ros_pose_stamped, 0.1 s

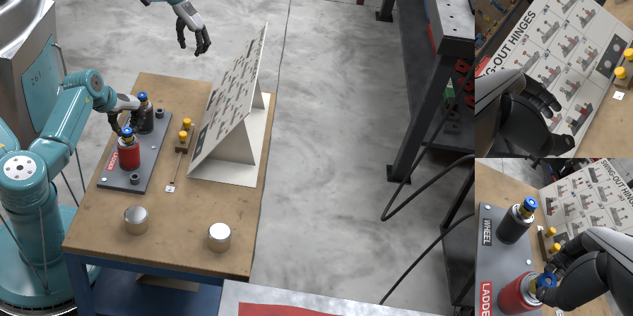R 371 -72 144, 0 0 -100, 67 74 0, 20, tips 16 29 124, 21 64 126, 4 64 126. L 472 257 194, 0 1 -100, -91 42 0, 38, tips 15 -21 125, 21 -73 126, 4 -73 125. Base. Camera 729 -1095 1123, -4 71 -71, 99 14 8
right_pose: {position: {x: 0.3710, y: -0.0721, z: 0.1442}, orientation: {x: 0.358, y: 0.934, z: -0.001, w: 0.002}}
right_gripper: {position: 0.0204}
right_thumb: {thumb_x: 0.0155, thumb_y: 0.0287, thumb_z: 0.1244}
right_index: {index_x: 0.0212, index_y: 0.0644, index_z: 0.1258}
right_middle: {middle_x: 0.0041, middle_y: 0.0638, middle_z: 0.1256}
left_pose: {position: {x: 0.4718, y: 0.2573, z: 0.1941}, orientation: {x: -0.538, y: 0.843, z: 0.003, w: 0.001}}
left_gripper: {position: 0.0377}
left_thumb: {thumb_x: 0.0150, thumb_y: -0.0205, thumb_z: 0.1246}
left_index: {index_x: 0.0209, index_y: -0.0731, index_z: 0.1258}
left_middle: {middle_x: 0.0035, middle_y: -0.0733, middle_z: 0.1254}
base: {forward: 0.0000, left: 0.0000, turn_left: 0.000}

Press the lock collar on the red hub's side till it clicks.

right_pose: {position: {x: 0.3709, y: -0.0721, z: 0.1461}, orientation: {x: 0.358, y: 0.934, z: 0.000, w: 0.002}}
right_gripper: {position: 0.0041}
right_thumb: {thumb_x: 0.0170, thumb_y: 0.0474, thumb_z: 0.1184}
right_index: {index_x: 0.0202, index_y: 0.0516, index_z: 0.1209}
right_middle: {middle_x: 0.0042, middle_y: 0.0580, middle_z: 0.1228}
left_pose: {position: {x: 0.4718, y: 0.2574, z: 0.1941}, orientation: {x: -0.538, y: 0.843, z: 0.003, w: 0.001}}
left_gripper: {position: 0.0384}
left_thumb: {thumb_x: 0.0147, thumb_y: -0.0206, thumb_z: 0.1246}
left_index: {index_x: 0.0208, index_y: -0.0726, index_z: 0.1258}
left_middle: {middle_x: 0.0036, middle_y: -0.0734, middle_z: 0.1253}
base: {forward: 0.0001, left: -0.0001, turn_left: 0.000}
